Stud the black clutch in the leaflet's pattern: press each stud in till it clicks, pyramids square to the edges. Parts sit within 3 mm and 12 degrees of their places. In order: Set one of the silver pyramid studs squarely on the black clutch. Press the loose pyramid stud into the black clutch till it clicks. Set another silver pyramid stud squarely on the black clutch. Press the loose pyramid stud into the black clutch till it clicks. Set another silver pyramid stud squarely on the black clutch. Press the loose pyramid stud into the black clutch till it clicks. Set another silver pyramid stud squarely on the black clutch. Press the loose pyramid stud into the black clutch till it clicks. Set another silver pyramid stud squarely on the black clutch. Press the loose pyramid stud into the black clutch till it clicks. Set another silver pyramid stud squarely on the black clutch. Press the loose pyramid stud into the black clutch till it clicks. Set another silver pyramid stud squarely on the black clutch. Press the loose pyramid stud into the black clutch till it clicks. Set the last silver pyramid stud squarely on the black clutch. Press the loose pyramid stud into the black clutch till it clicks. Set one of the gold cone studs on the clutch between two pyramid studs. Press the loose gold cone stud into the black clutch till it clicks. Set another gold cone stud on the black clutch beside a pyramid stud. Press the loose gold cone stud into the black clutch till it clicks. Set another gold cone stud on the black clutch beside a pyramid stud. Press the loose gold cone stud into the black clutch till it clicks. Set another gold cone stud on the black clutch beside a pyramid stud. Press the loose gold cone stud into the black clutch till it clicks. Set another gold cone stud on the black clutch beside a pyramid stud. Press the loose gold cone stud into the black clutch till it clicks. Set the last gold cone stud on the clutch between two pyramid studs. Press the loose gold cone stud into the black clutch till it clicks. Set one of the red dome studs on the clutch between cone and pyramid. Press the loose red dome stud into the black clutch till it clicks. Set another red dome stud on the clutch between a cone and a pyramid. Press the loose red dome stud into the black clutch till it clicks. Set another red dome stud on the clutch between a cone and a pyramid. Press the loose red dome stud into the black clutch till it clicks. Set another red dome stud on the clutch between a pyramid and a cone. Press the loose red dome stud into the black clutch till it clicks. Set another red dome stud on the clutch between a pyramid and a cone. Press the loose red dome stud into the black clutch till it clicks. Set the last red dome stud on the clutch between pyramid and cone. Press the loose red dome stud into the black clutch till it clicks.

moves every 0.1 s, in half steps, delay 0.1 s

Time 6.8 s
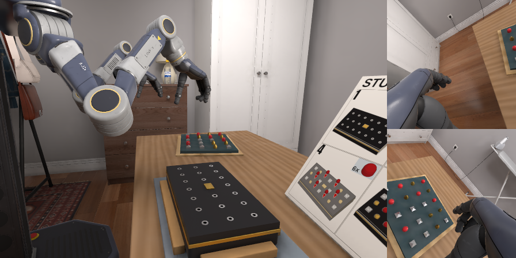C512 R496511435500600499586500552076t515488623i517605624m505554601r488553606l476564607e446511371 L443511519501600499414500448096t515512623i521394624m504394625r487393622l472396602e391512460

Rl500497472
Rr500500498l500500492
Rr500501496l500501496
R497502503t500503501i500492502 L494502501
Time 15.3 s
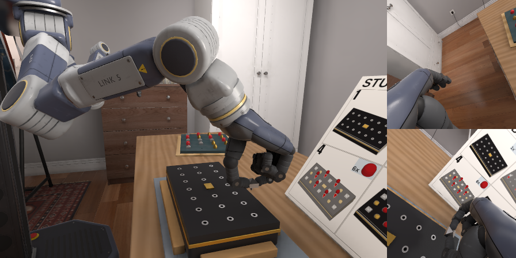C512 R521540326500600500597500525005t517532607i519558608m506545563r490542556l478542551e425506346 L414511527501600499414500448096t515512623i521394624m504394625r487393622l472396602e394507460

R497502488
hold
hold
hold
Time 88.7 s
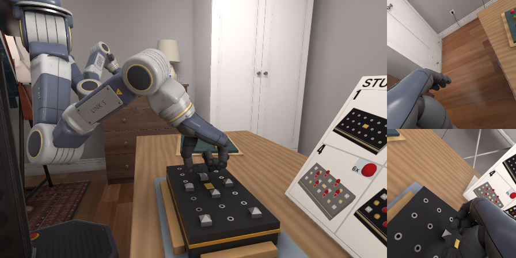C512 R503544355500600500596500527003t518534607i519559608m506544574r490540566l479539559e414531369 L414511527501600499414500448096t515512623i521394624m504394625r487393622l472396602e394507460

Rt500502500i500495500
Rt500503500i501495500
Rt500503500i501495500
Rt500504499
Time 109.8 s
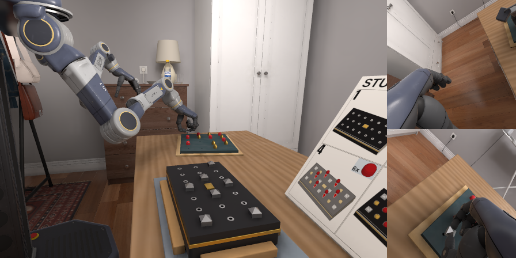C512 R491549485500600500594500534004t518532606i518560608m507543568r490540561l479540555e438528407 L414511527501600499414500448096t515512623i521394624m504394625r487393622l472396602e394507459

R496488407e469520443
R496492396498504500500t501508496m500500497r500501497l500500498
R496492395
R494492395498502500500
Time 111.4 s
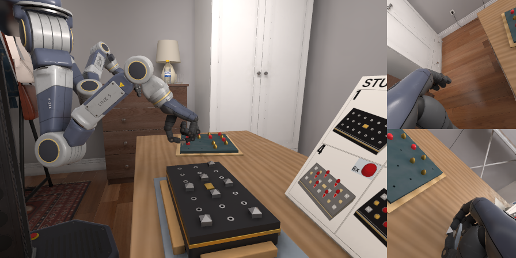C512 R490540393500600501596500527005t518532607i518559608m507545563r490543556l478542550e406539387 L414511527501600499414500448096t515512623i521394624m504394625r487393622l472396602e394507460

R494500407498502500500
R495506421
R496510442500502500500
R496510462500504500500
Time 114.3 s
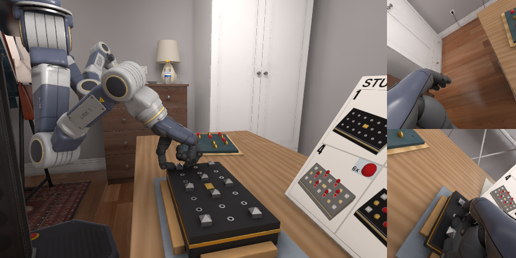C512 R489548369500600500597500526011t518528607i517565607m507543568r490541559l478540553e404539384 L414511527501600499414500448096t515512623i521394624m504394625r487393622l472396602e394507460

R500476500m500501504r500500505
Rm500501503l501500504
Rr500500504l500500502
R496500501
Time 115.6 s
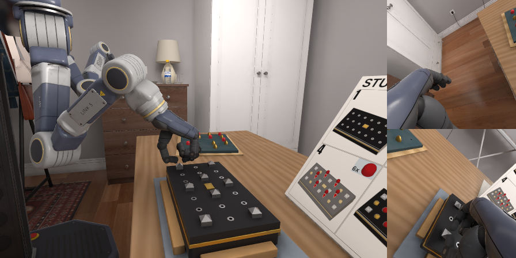C512 R489544369500600500597500526001t518534606i518557608m507544574r490541566l478539560e405538383 L414511527501600499414500448096t515512623i521394624m504394625r487393622l472396602e394507460

Rt500503500
Rt500503500i500497500
Rt500503500i500498500
Rt500504500
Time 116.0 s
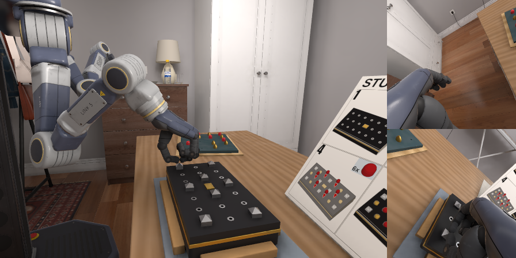C512 R489544369500600500597500526000t518538606i519552608m507544574r490541566l478539560e405538383 L414511527501600499414500448096t515512623i521394624m504394625r487393622l472396602e394507460

R496504501t500504500
R496510501t500504500
R496520501t500502498i500497498m500500499r500500499l501500499
R496532501t501503498i501495497m500500497r500500498l501500498
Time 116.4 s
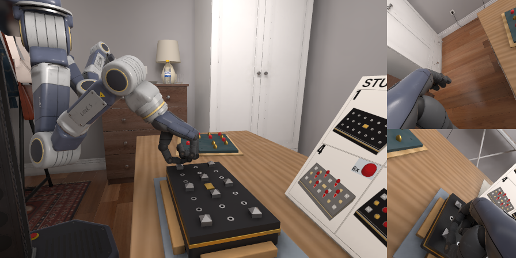C512 R489545369500600500597500526000t518540606i519552608m507544574r490541566l478539560e405538383 L414511527501600499414500448096t515512623i521394624m504394625r487393622l472396602e394507460

R496544501
R497550503r500500498l500500498
R497552503t500504501
hold
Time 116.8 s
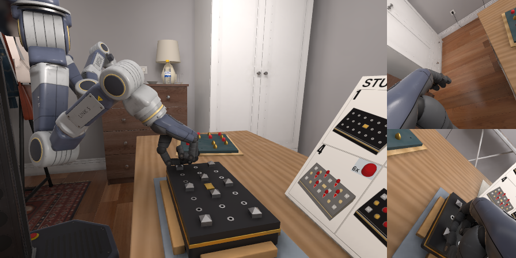C512 R490547369503600500597498526000t518539602i520552604m507544571r490540564l479540557e404538385 L413511527501600499414501448096t515512623i521394624m504394625r487393622l472396602e394507459

hold
R495548503
hold
R495532503t500502502i500497502
R496508501t500500501i500499500
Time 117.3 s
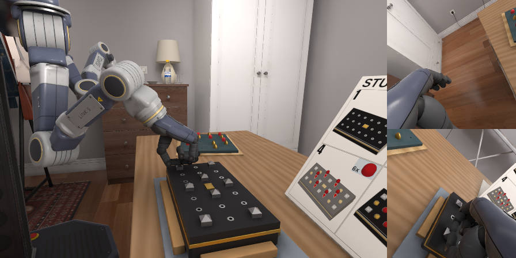C512 R490547369503600500597497526000t518538601i520552603m507544571r490540563l479539557e404539385 L413511527501600499414501448096t515512623i521394624m504394625r487393622l472396602e394507459

R498488502t500498501i500501500
R499476504t500497500i500503500e517488474
R504472526t500493501i499509501m500500501r500500501l500500501e518488478
R514482556t499494503i498511503m500500502r500500502e520492490
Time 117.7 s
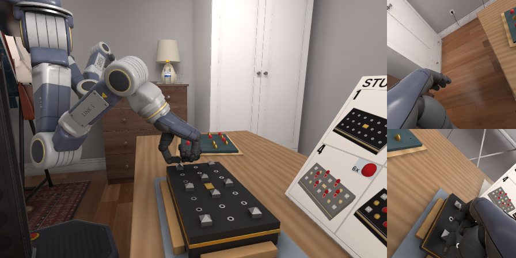C512 R490544370500600500597500526000t518536602i520554603m507544571r490540563l479539557e406537381 L414511526501600499414500449096t515512623i521394624m504394625r487393622l472396602e394507460

R527494580t499495503i498509503l500500502
R534500591t500497503i499506503m500500502r500500502
R537504594t500498502
R535506595
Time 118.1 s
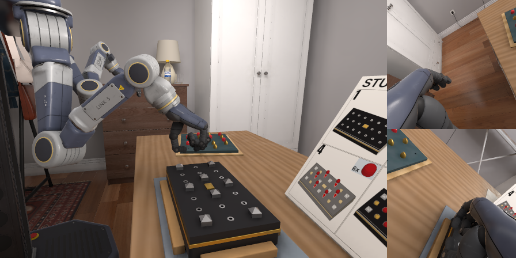C512 R496542385500600500597500526009t517530605i518564607m507544573r490540565l478539559e409537382 L414511527501600499414500448096t515512623i521394624m504394625r487393622l472396602e394507460

R535508595500502498500
R535512595
R535516595
R535516595
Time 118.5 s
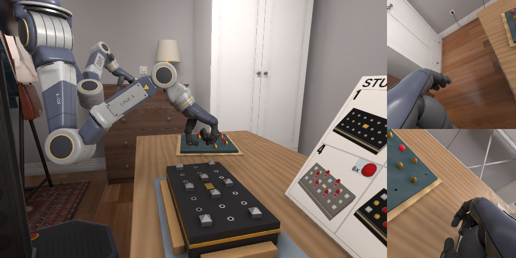C512 R505544406500600500597500525011t518529606i518565608m507544574r490540566l478539559e416536384 L414511527501600499414500448096t515512623i521394624m504394625r487393622l472396602e394507460

R534516593i499501500e556478504
R531516589e559476508
R527516580e554478515
R523518569e547482517
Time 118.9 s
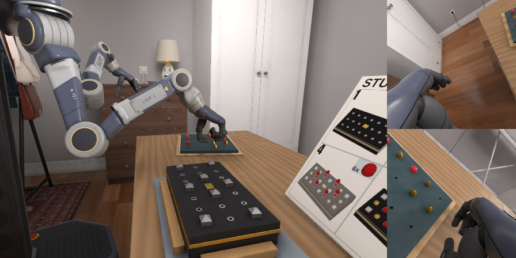C512 R513548427500600499597501525011t518529606i517566608m507544574r490540566l478539559e426532386 L414511527501600499414500448096t515512623i521394624m504394625r487393622l472396602e394507460

R517516550
R509512531502502500500
R504506518
hold
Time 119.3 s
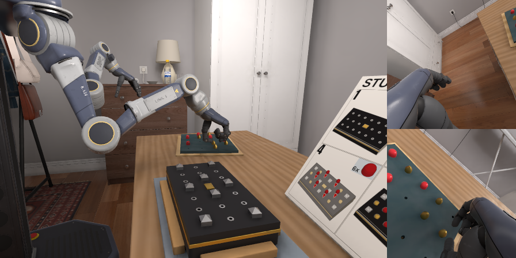C512 R518551438500600500597500524011t518529606i517566608m507544574r490540566l478539559e432530390 L414511527501600499414500448096t515512623i521394624m504394625r487393622l472396602e395507460

R496502501
hold
hold
R494514499
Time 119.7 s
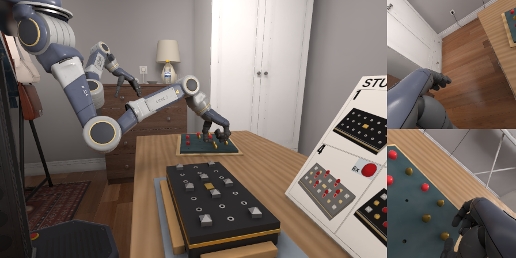C512 R518552439500600500597500524011t518529606i517566608m507544574r490540566l478539559e432530390 L414511527501600499414500448096t515512623i521394624m504394625r487393622l472396602e395507460

R494528499
R496528499
R496520499
R496512501
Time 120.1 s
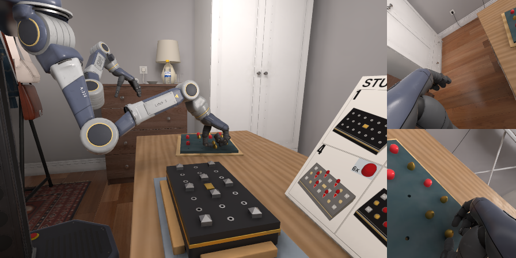C512 R518556439500600500597500524011t518529606i517566608m507544574r490540566l478539559e430531390 L414511527501600499414500448096t515512623i521394624m504394625r487393622l472396602e395507460

hold
Rt500499500
Ri500500501
Rt500504500i500496501
hold
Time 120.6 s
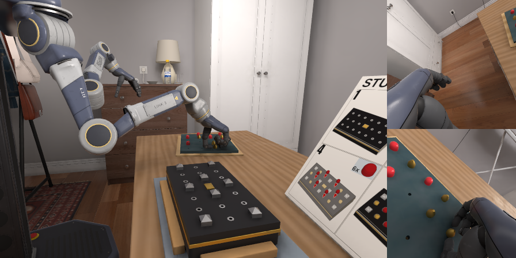C512 R518557439500600500597500524011t518529606i517565607m507544574r490540566l478539559e430532390 L414511527501600499414500448096t515512623i521394624m504394625r487393622l472396602e394507460

Ri501495500
Rt500503500i501495500
hold
Rt500497500i500496501
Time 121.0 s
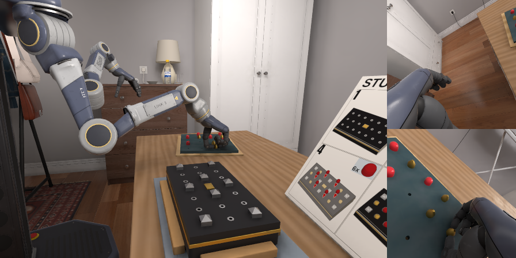C512 R518557439500600500597500524005t518533606i518560607m507544574r490540566l478539559e430532390 L414511527501600499414500448096t515512623i521394624m504394625r487393622l472396602e394507460

Rt500499499i500499499
Rt500502498i500498498m500500498r500500498l501500498
R494502501m500500497r500500497
R494492501t500504499i500498500m500500497l501500497
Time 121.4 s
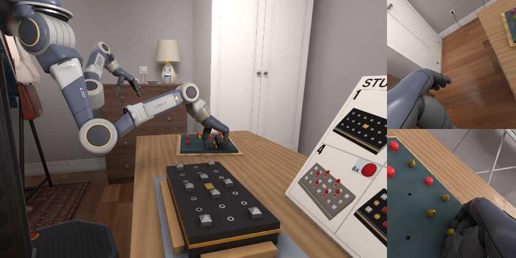C512 R518557439500600500597500524004t518533605i518559606m507544572r490540564l479539558e430532390 L414511527501600499414500448096t515512623i521394624m504394625r487393622l472396602e394507460

R496478499i500497500m500500497r500500497
R496462493500502498500m500500497r500500497l500500498
R496452480500506498500m500500497l500500498
R495458446498510500500t500501500m500500497r500501498
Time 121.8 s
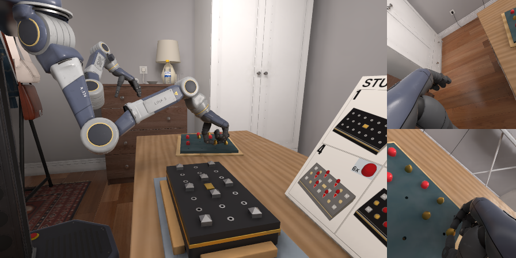C512 R518551437500600500597500523003t517533606i518559608m507544569r490540561l479540555e431531390 L414511527501600499414500448096t515512623i521394624m504394625r487393622l472396602e394507460

R492470416498512500500l500501499
R489478402500512500500e487498470
R490480398500514500500m500500501e489496468
R490480396500514500500
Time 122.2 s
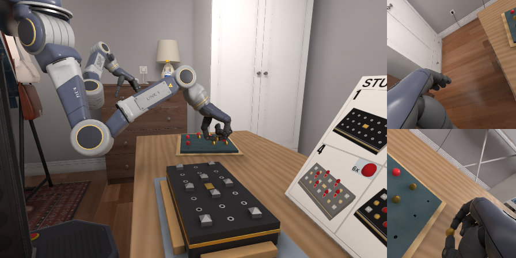C512 R517544416501600500599499512003t517533606i518559608m507544567r490541560l478541554e427532384 L414511527501600499414500448096t515512623i521394624m504394625r487393622l472396602e394507460

R490480396500514500500
R492484395500514502500
R492488395498514502500
R490492396498514500500
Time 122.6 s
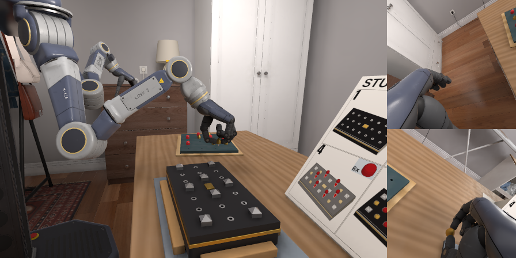C512 R515540392500600500600500501003t517533606i518559608m507544568r490541560l478541554e424532379 L414511527501600499414500448096t515512623i521394624m504394625r487393622l472396602e394507460

R489496394500514500500
R489498394500514500500e500488469
R491498393498514498500e503484467
R491498393498514500500
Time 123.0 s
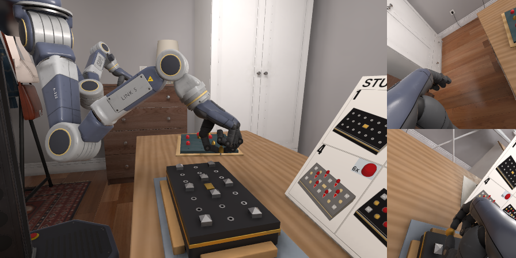C512 R514540368500600500600500490003t517533606i518559608m507544568r490541560l478541554e421531374 L414511527501600499414500448096t515512623i521394624m504394625r487393622l472396602e394507460

R491496393500514500500
R492496395500514498500
R490498396500514500500
R490498396500514500500
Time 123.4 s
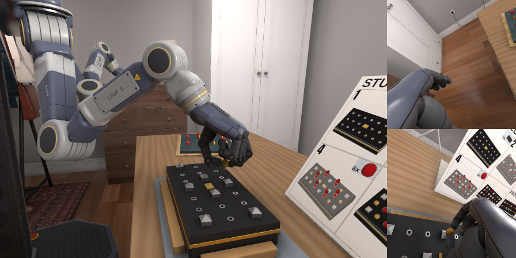C512 R512539344500600500598500480003t517533606i518559608m507544568r490541560l478541554e421527368 L414511527501600499414500448096t515512623i521394624m504394625r487393622l472396602e394507460

R491500400498514498500
R492506414498516498500
R492510432500514500500e513476475
R492510453500512500500t501502499i501496498
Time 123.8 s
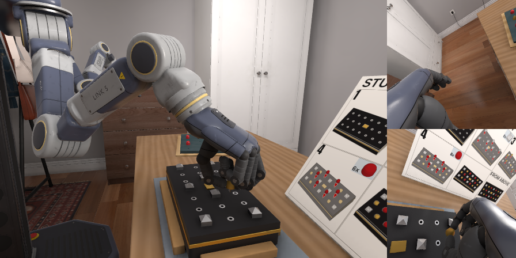C512 R511540326500600500595500470003t517533606i518559608m507544568r490541560l478541554e422525364 L414511527501600499414500448096t515512623i521394624m504394625r487393622l472396602e394507460

R494510471498508500500t500502499i500497499
R496506489498504500500
R498500498
R498500502500500498500
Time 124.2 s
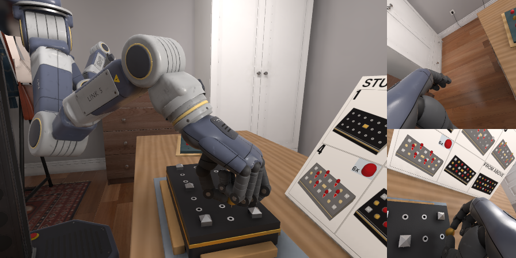C512 R511542321499600500594501465003t518533606i518559608m507544568r490541560l478541554e422523361 L414511527501600499414500448096t515512623i521394624m504394625r487393622l472396602e394507460

hold
hold
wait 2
R494510499
R492520500
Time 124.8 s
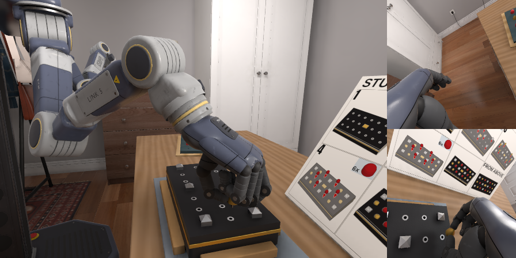C512 R511542321500600500594500466003t517533606i518559608m507544568r490541560l478541554e421523362 L414511527501600499414500448096t515512623i521394624m504394625r487393622l472396602e394507460

R494520499
R496516501
R496512501
R497510503
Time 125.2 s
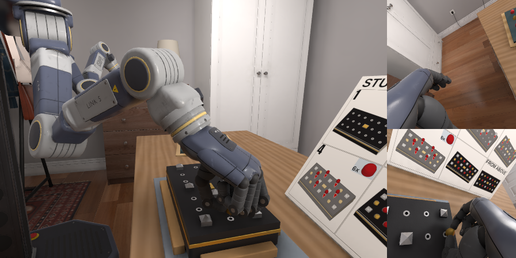C512 R510546320500600500594500465003t517533606i518559608m507544568r490541560l478541554e420525363 L414511527501600499414500448096t515512623i521394624m504394625r487393622l472396602e394507460

R497508503
R496508501
hold
R496502501
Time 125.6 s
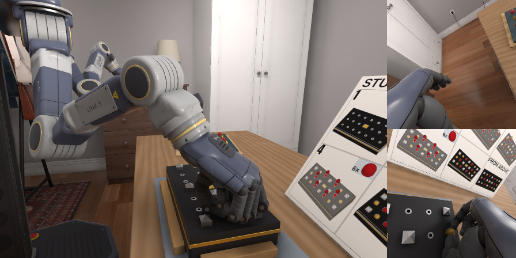C512 R510548320500600500594500466003t517533606i518559608m507544568r490541560l478541554e420525364 L414511527501600499414500448096t515512623i521394624m504394625r487393622l472396602e394507460

hold
hold
Rt500501500
Ri500499500
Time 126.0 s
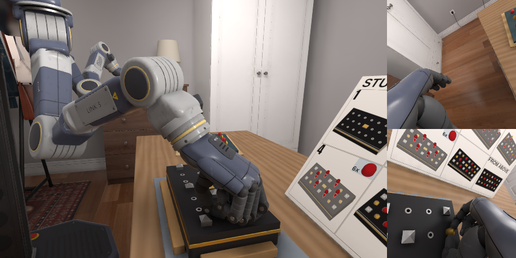C512 R510548320500600500594500465003t517533606i518559608m507544568r490541560l478541554e420525364 L414511527501600499414500448096t515512623i521394624m504394625r487393622l472396602e394507460

Rt500499500i500501500
Rt500498500i500502500
Rt500496501i500504500
Rt500496500
Rt500498500i499503500m500500501r500500501l500500501
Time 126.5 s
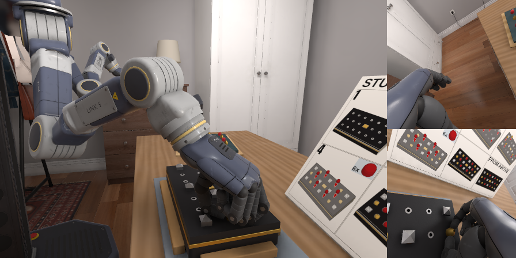C512 R510548320500600500594500466006t517531607i518561608m507544568r490541560l478541554e420525364 L414511527501600499414500448096t515512623i521394624m504394625r487393622l472396602e394507460

Rm500500502r500500502
R497496503t500501500
R498480502m500500503r500500502l501499502
R498468502m500500504r500499503l501498503
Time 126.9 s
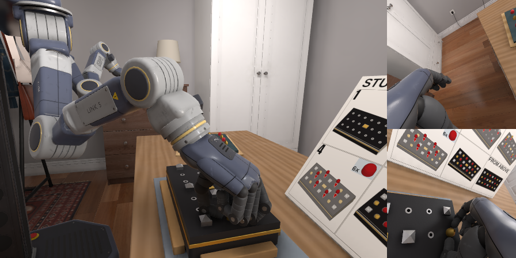C512 R510548320500600500594500465010t517529607i518564608m507544569r490541561l478541555e420525364 L414511527501600499414500448096t515512623i521394624m504394625r487393622l472396602e394507460

R498476500r500499503
Rr500500502l500500502
Rm499500501r500500502
Rl500500501
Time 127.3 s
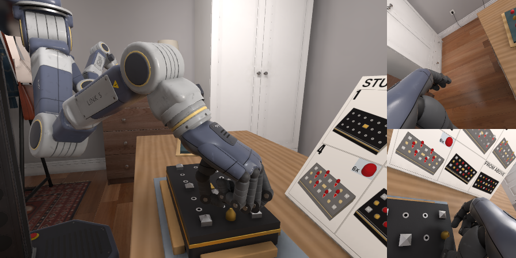C512 R511544320500600500594500466009t518530607i518564608m507544573r490540565l479539558e421524362 L414511527501600499414500448096t515512623i521394624m504394625r487393622l472396602e394507460

Rt500504500i501496500m500500501l500500501
Rt500505500i501495500m500500501
Ri501495500
Ri500495500
R497498503i500495500
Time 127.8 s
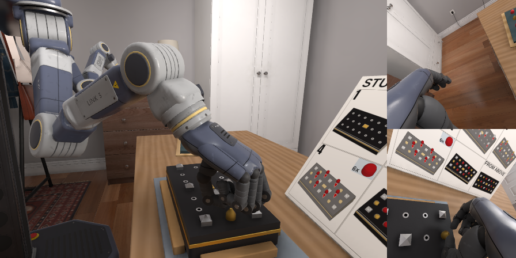C512 R511544320500600500594500466003t518534607i519560608m506544574r490540566l478539559e421524362 L414511527501600499414500448096t515512623i521394624m504394625r487393622l472396602e394507460

Rt500501500i500495500
Rt500502500i501495500
R496500501t500503500i501495500
Rt500504500
